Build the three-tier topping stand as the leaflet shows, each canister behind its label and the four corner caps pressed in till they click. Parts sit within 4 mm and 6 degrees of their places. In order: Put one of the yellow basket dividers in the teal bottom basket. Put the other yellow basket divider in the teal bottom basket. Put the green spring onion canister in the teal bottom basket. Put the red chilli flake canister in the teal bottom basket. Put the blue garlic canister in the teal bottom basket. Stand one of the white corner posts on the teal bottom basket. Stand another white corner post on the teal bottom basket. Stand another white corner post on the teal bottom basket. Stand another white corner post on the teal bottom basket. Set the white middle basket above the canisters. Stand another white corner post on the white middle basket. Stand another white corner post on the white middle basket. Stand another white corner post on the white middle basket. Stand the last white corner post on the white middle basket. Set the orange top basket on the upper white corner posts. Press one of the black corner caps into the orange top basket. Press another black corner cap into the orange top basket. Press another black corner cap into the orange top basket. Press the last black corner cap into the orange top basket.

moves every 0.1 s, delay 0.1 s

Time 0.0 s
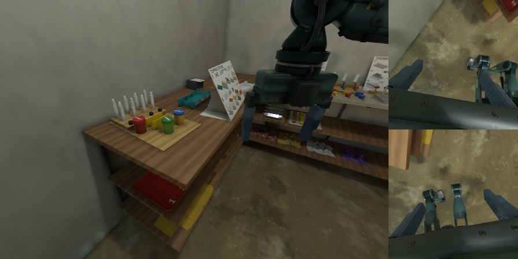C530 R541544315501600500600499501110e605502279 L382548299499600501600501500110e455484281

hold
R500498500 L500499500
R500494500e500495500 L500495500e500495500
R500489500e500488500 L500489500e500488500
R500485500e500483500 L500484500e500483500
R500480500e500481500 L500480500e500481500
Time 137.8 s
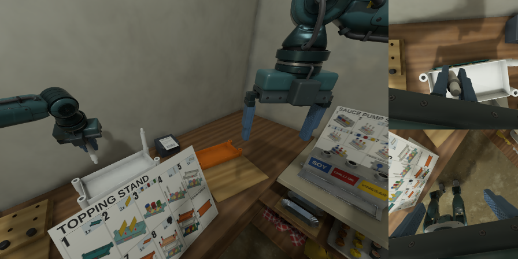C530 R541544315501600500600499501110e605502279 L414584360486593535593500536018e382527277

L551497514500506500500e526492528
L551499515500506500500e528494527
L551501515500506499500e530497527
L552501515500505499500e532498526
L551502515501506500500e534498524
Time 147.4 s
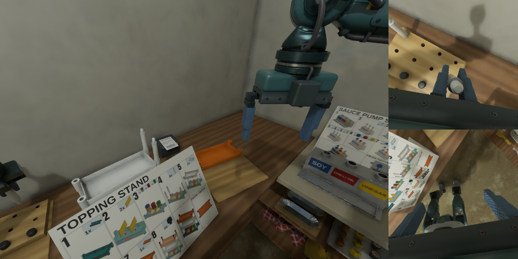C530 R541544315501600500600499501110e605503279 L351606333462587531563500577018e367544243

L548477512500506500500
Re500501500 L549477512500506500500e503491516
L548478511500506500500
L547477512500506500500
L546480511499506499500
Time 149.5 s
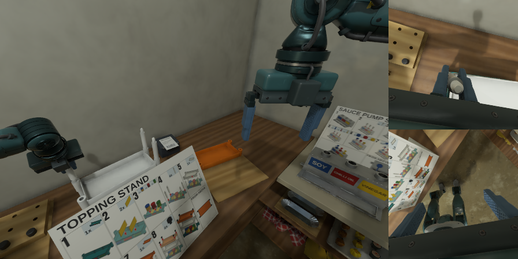C530 R541544315501600500600499501110e605503279 L393596344469588537576500565018e371539260

Le501495501
hold
hold
hold
L500503500
L500505500500500500511
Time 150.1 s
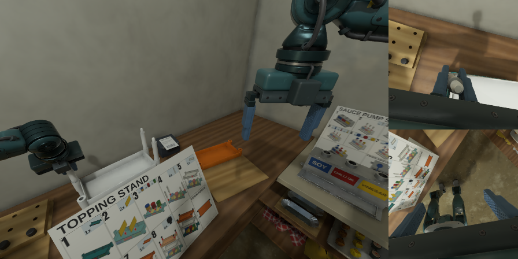C530 R541544315501600500600499501110e605503279 L393597344469588537576500565018e371538260

L500504500
hold
hold
L501498499500500500515
L504490496
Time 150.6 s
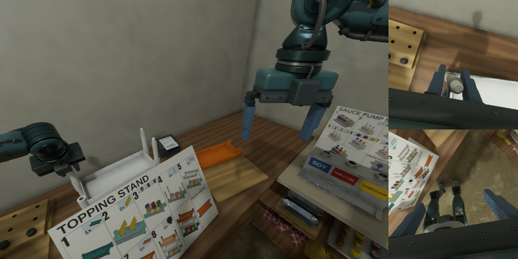C530 R541544315501600500600499501110e605503279 L393598344469588537576500565033e371538261

L507479490
L508469480
L508465471
L501471461500499501500
L494481454500498501500
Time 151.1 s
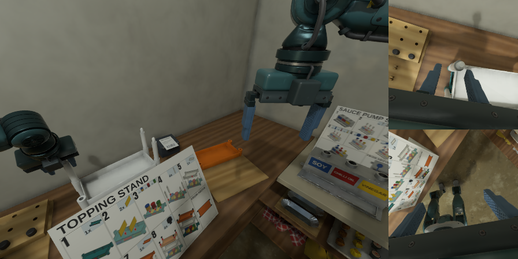C530 R541544315501600500600500501110e605503279 L397584334469588537576499565044e368538251

L487494451500498501500
L482504450500498501500
L479509451501498501500
L478511451501498501500
L477511453500498501500e511526436
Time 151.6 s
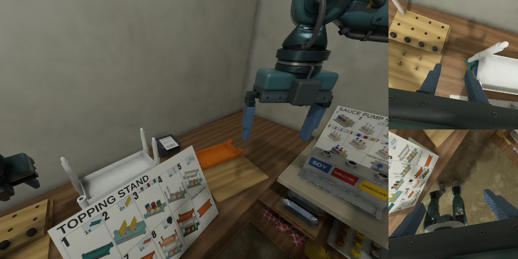C530 R541544315500600500600500501110e605503279 L388584307466586538574500567044e367549221

L475512455500498501500e519527437
L470513459500497501500e525524440
L464514464500497501500
L458515473501497501500
L453515482501497501500e519506473
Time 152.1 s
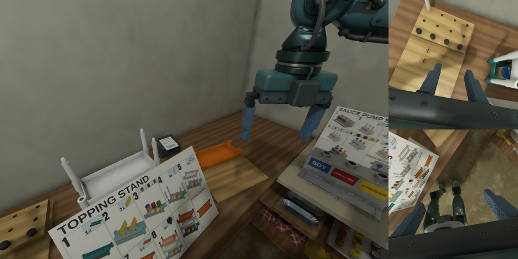C530 R541544315501600500600499501110e605503279 L372591285463585537571500570044e380560190

L450515494501497501500e508504490
L449515504501497501500e498502504
L450513513501498501500e490499515
L452512520501498501500e485498523
L454510525501498502500e483496527
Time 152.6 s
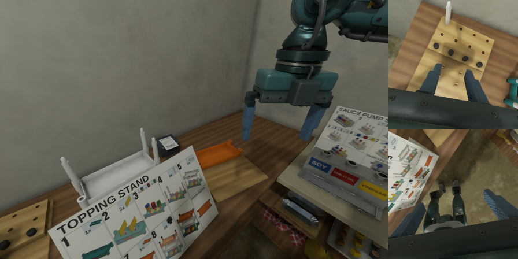C530 R541544315500600500600500501110e605503279 L344599285460584537568500574044e379560193

L455510528501498502500e482494532
L455511529501498501500e482491535
L457512529501498501500e484491536
L461516527501498501500
L465520525501498501500
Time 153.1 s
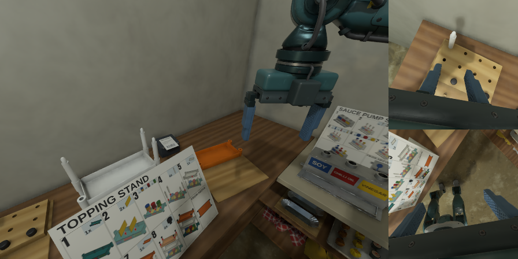C530 R541544315501600500600499501110e605503279 L320606299457583536565500576044e370556211

L471523522
L475525520
L479527517
L482529516
L485532514
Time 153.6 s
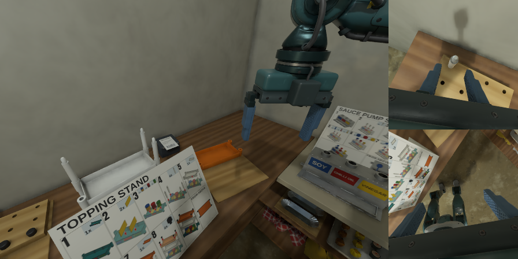C530 R541544315501600500600499501110e605503279 L305620309456582536564500577044e366548231

Re500500500 L487532513e503495548
L489528512e506507541
L493527510e506515534
L497516506
hold
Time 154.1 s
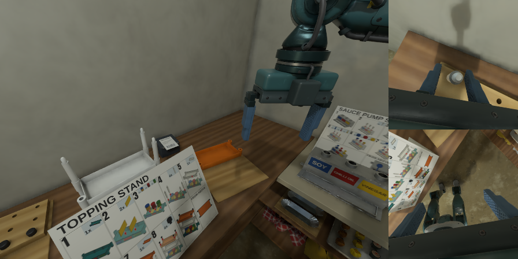C530 R541544315501600500600499501110e605503279 L299634314456582536564500577044e368549249

hold
L501500501
L500501501500500500487
L499502502
L498504502
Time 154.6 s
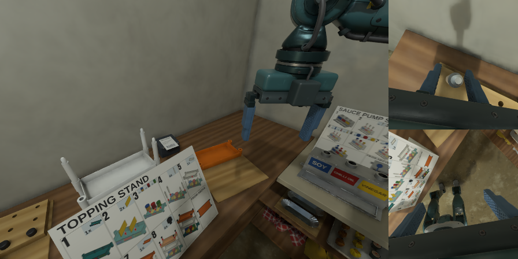C530 R541544315501600500600499501110e605503279 L299635315456582537564500577036e368550250

L498503502
hold
L500500500
L501500500500500500469
hold
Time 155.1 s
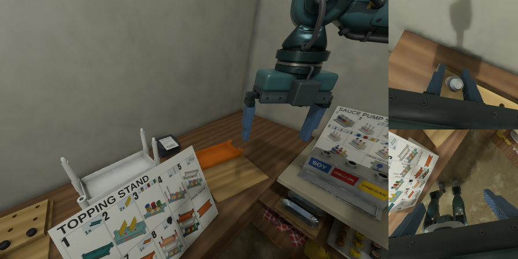C530 R541544315501600500600499501110e605503279 L298636315456582537564500577031e368551251

hold
hold
hold
hold
hold
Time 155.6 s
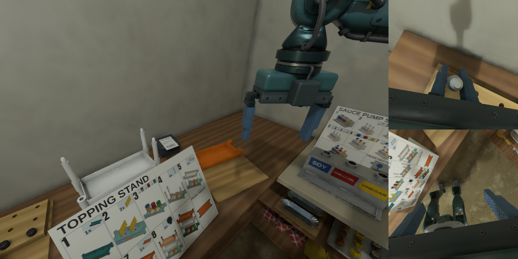C530 R541544315501600500600499501110e605503279 L298636315456582537564500577019e368551251

hold
L500498500
L500489500
L501478500500501500500
L511472501500503499500
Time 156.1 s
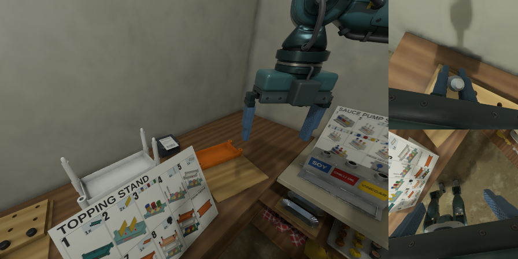C530 R541544315501600500600499501110e605503279 L298631315456582537564500577018e368548248

L523471503500506499500
L536475504500509500500
L545479506500512500500
L549481507500513500500
L551482506500514500500
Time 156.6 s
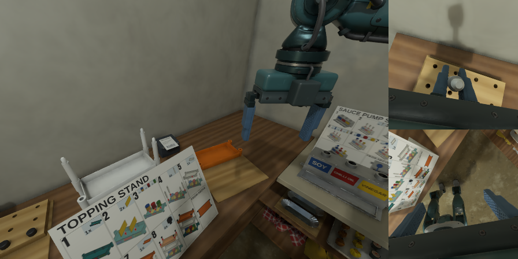C530 R541544315501600500600499501110e605503279 L315619318462582543575500566018e366546232

L551483506500514500500
L551484506500514499500
L551484506500514499500
L551484506500513499500
L551484505500513500500
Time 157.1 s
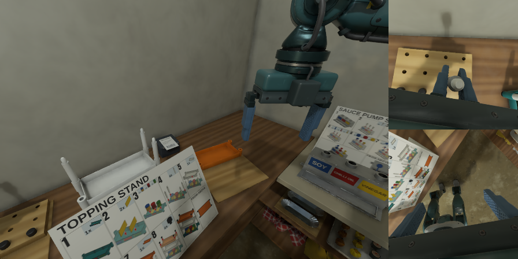C530 R541544315501600500600499501110e605503279 L346608321475582552590500543018e367546220

L551484505500514500500
L551483505499514499500
L551483506499513499500
L551483506500513499500
L550483505500514500500
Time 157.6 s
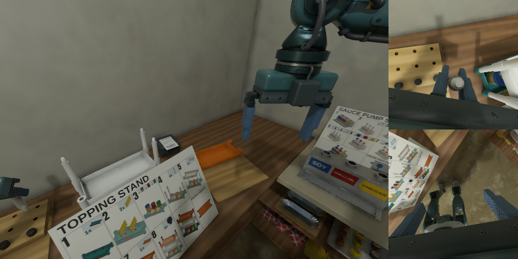C530 R541544315501600500600499501110e605503279 L373599324489582556598500519018e367545220

L551483505500514500500
L550483505500513499500
L550483505500513499500
L549483505500513500500
L545487504500513500500
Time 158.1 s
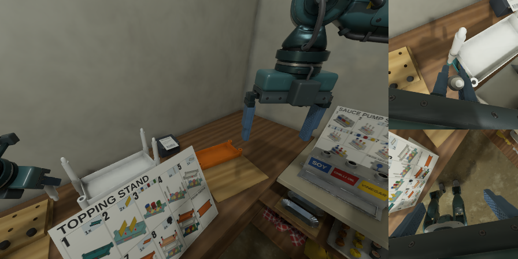C530 R541544315501600500600499501110e605503279 L401589327503582557600500494018e366544228

L538492503500512500500
L525503502
L512513501500502500500
L504511500
hold
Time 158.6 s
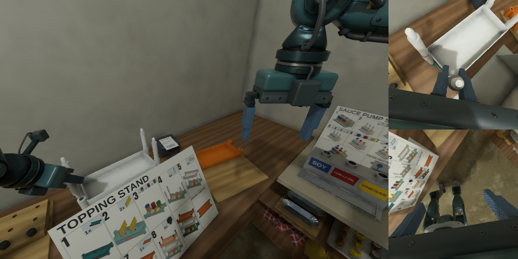C530 R541544315501600500600499501110e605503279 L413591328510582556599500483018e366544235

L500500500
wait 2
L500501501501500499500
L500503501
L500506500
L500508500
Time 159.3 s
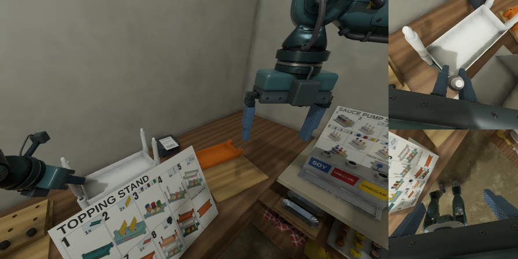C530 R541544315501600500600499501110e605503279 L413592329510581557599500483018e366544235

L500511500
L500511500
L500507500
hold
hold
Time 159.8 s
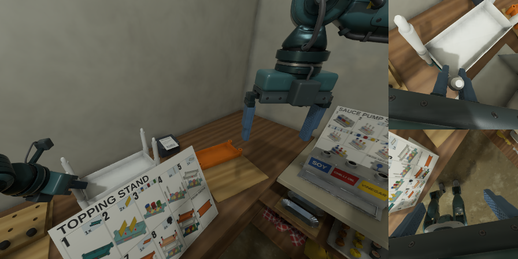C530 R541544315501600500600499501110e605503279 L413596329510581557599500483018e366544235

hold
L500502500
L500505500500500500511
hold
L500502500
hold
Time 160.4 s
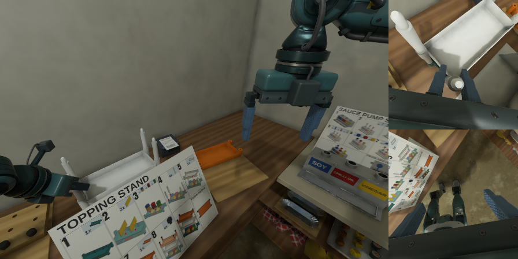C530 R541544315501600500600499501110e605503279 L413598329510581557599500483029e366544235

L500499499500500500515
L499490493
L498480487
L497468482e501503477
L496458480500500500471e502505477
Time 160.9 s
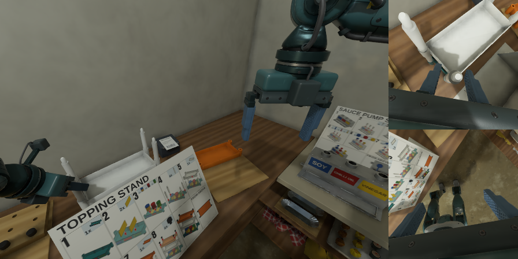C530 R541544315501600500600499501110e605503279 L412592325510581557599500483044e366544229

L497452483e502504486
L499451489498502501500
L501452496493506504500
L502453501490510505500
L504452505490510505500
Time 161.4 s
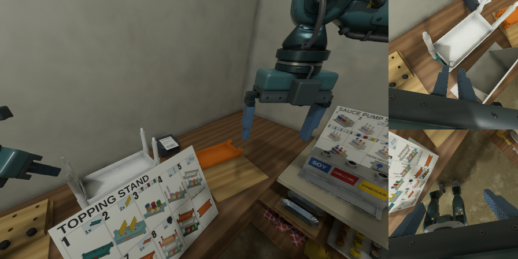C530 R541544315501600500600499501110e605503279 L412566318511585552597502477015e366542233

L505450508490509505500
L505449510491509505500e510473547
L505449511491509505500e514469544
L504450510491508505500e518467541
L505451510491508504500e521467537
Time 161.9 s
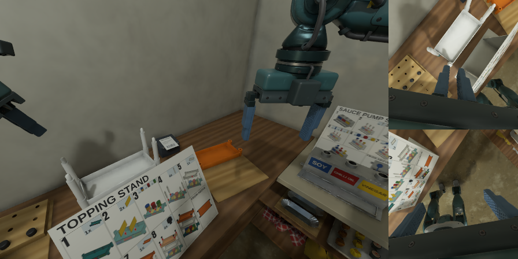C530 R541544315501600500600499501110e605503279 L414538323511594534591504459015e372528257

L505455510491509505500e524462530
L504461509491510505500e525456518
L503483508492508504500e518466506
L503510507495505504500e507486500
L501533506497503502500e495506497
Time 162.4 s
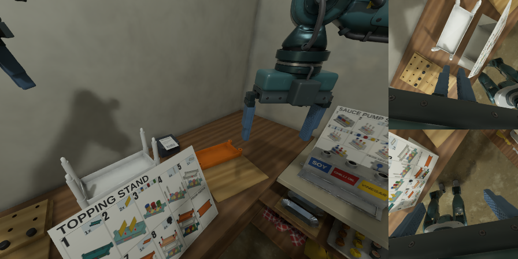C530 R541544315501600500600499501110e605503279 L416521328507598516583503445015e381511266

L500547503e487519493
L499553501e485524491
L500553500e487524492
L501553500e488522491
L501552500
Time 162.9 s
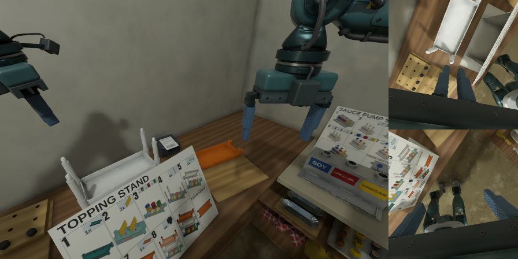C530 R541544315501600500600499501110e605503279 L417547329506599514582503443015e375522262

L500552499
L500550499
L500541500
L500528500
L500515500
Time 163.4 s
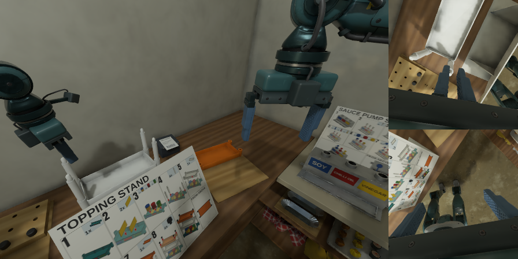C530 R541544315501600500600499501110e605503279 L417573329506599514582503443015e372531259

hold
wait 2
L500500500
hold
B503497497
B510490491
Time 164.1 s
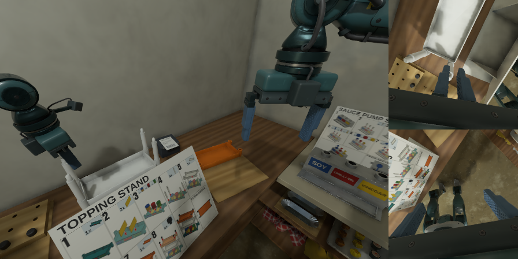C530 R541544315501600500600499501110e606503279 L417576329506599514582503443015e372532260

B518482484
B525476479
B530471474
B532468472
B532467471
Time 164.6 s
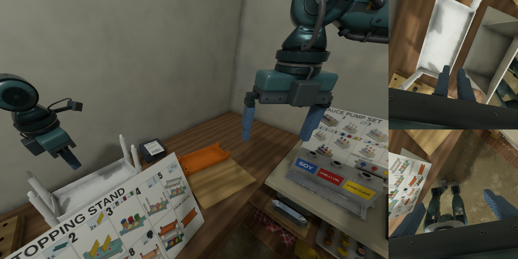C530 R541544315501600500600499501110e605503279 L417576329506599514582503443015e372532259

B530469472
B526473476
B521479481
B514486487
B507494494
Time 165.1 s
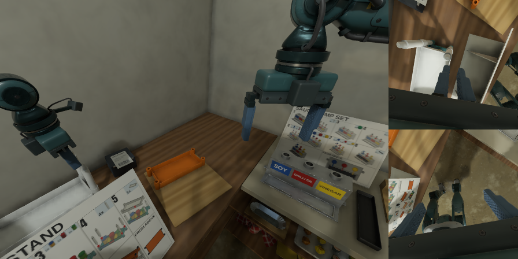C530 R541544315500600499600500501110e606503279 L417576329506599514582503443015e372531260

B506496495
B514490489
B525481479
B535474472
B541470467
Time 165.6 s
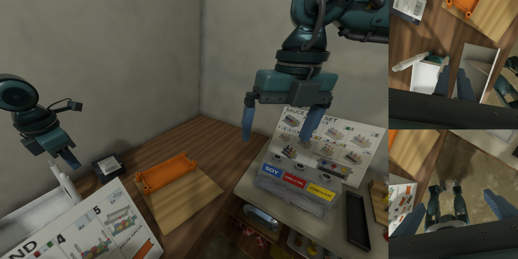C530 R541544315501600500600499501110e608503280 L417576329507599515582503444015e374532263

B543469466
B541470467
B534475472
B525481479
B514489488
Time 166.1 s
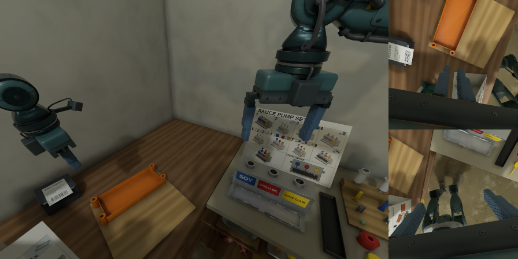C530 R541544315500600499600500501110e605503278 L417576328506599514582503443015e371531258

hold
hold
hold
hold
hold
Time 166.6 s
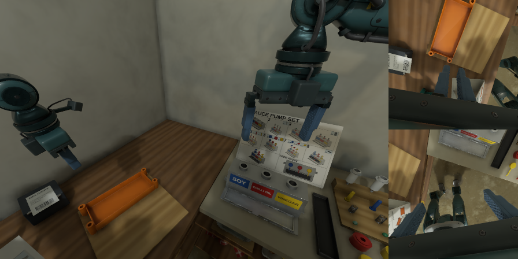C530 R541544315501600500600499501110e605503279 L417576329506599514582503444015e372532259

hold
hold
L501510500498502501500
L502522501495505502500
L502535501493507504500
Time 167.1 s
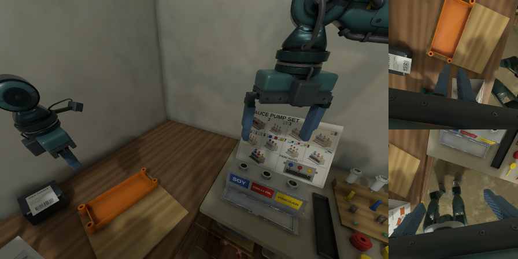C530 R541544315501600500600499501110e605503279 L417579329506599512581502442015e372532261

L503543501492508505500
L503544500493508504500
L502542501496506502500e506506513
L501539500
L501536500
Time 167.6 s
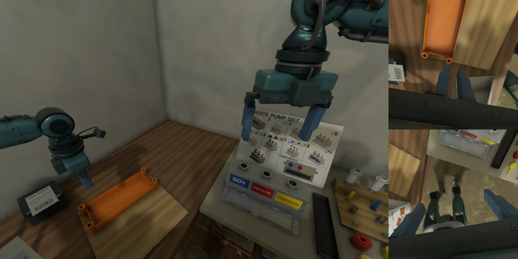C530 R541544315501600500600499501110e605503279 L418601329500600500573500432015e375536269

L501535500500500500500
L500536501
L500536500
L500535499
L500529500
